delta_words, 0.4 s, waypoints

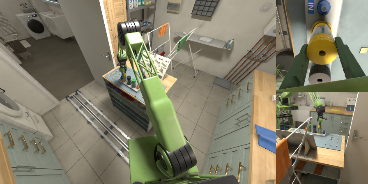R -172 789 935, 0 100 0, 35 0 93, 50. Base. Head -8 50. Camera 1759, 0 77 64, 100 0 0

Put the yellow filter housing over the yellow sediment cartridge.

R right 1 down 3 tipaway 0 open 15 B500500500 E501500
